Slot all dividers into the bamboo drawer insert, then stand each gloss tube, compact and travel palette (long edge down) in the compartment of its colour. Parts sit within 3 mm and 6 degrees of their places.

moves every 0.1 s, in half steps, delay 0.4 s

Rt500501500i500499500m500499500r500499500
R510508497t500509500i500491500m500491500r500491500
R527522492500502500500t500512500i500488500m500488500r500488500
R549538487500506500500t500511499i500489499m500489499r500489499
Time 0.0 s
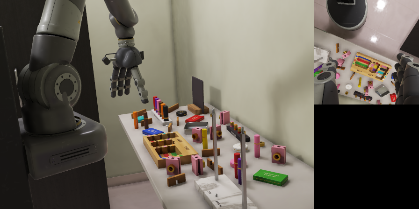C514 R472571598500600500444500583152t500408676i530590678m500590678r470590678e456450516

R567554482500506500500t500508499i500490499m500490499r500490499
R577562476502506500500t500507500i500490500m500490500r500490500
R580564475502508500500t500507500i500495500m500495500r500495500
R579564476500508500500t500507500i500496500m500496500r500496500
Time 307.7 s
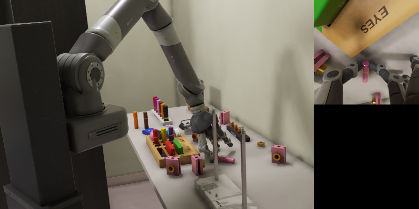C514 R545639601524596483551502586014t500478675i530616664m500515677r470612668e488486586

R500478500t500505499i500492504m500494498r500495503
R500476500r500494503
R500482500i500498501r500496502
R500490500r500497501
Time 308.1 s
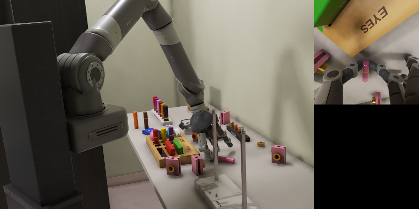C514 R545638601524596483551502586015t500478676i530605671m500516678r470608669e488486586

Rr500497501
hold
hold
R498480502500500502500
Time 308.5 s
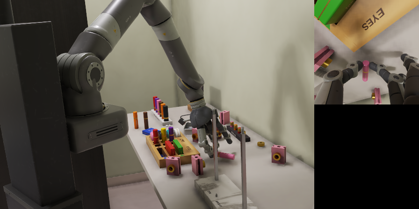C514 R545633601524596483551502586015t500478676i530599674m500516678r470603673e487482584

R494462504504504506500
R485460509509510515500t500505498m500493497
R477468515513514523500
R475472519517516525500t500506498i500498501m500491497r500498501
R473474518519518525500t500507497i500497501m500490496r500497502
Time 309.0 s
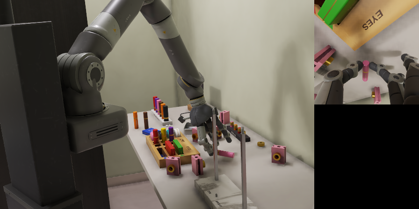C514 R544630601523596484551502586015t500478676i530600674m500516678r470600674e487481583

R471474518520518527500t500508497i500496502m500488496r500496502
R473474518522518527500t500509497m500487495
R473474516523518525500t500510496i500498501m500485494r500497501
R471476516523518523500
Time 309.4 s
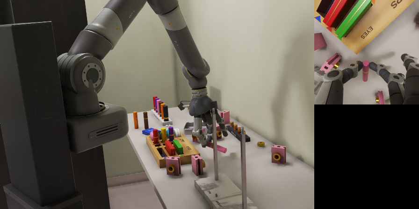C514 R539623605506600492560502580015t500478676i530599674m500516678r470599674e493474571

R469476518523518523500m500485494
R469476518525518523500
R471476516525518521500
R471476516525518521500
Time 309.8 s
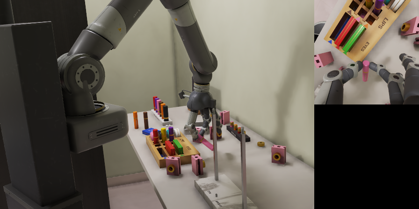C514 R532618609488599509570502572014t500478676i530595676m500516678r470595676e501471558

R469476518527518522500
R469478516527516520500
R469478516529518518500
R469478516529518518500
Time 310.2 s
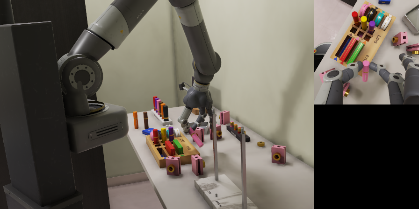C514 R525612614475592529578502562014t500479675i530595676m500516678r470595676e508470545

R469478516529518518500
R467478516529518516500
R467478516529518514500
R467478516531518514500
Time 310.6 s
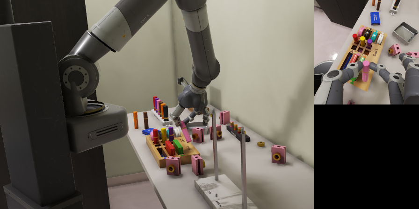C514 R518607618468581550586502551014t500479675i530595676m500516678r470595676e515472530

R469480516529516512500
R473482514527514512500
R475492515526514509500
R477504513522512507500
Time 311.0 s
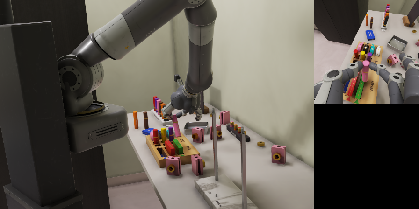C514 R511602622468567567591502542014t500479675i530595676m500516678r470595676e523482510

R479510509518510505500
R483524509516510505500
R486548507514508503500t500508497i500499500m500487495
R490564505512506503500t500510496m500485494
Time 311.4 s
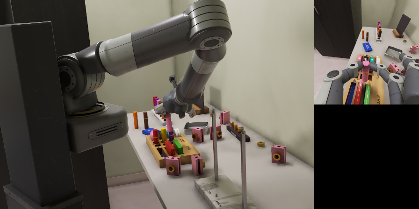C514 R505598626472549583595501531014t500479675i530595676m500516678r470595676e532508487

R492558504
R496542502
R498522500t500509497m500486495
Rt500506498m500490497
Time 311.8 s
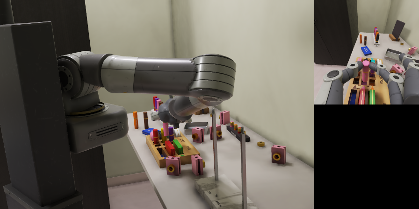C514 R501606628477536590597501524014t500479675i530594676m500516678r470595676e532539476

Rt500504499i500502500m500494498r500501500
Ri500504499r500503499
Ri500504498r500504499
R500504502502500500500i500503498r500503498
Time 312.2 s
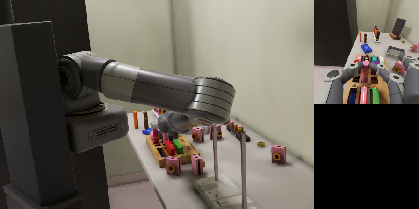C514 R501613629478534591597501523014t500479675i530594676m500516678r470595676e530553475

R500508502504500498500
R500514500
R500520500502500500500
R500526500
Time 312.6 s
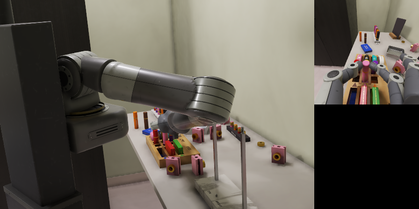C514 R501613629478535591597501523015t500478676i530597675m500516678r470598675e530552475

R500530500
R500524500
R498516500i500501500r500501500
R500508500
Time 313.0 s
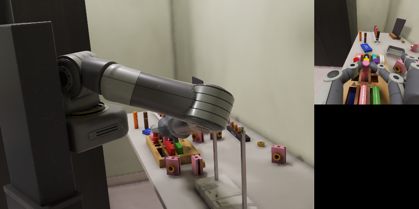C514 R501616629478533592597500523015t500478676i530599674m500516678r470599674e529557474

Rm500493497r500501500
Rt500506498i500498501m500491497r500499501
Rt500507497i500497501m500490496r500497502
Rt500505499i500498501m500493498r500498501
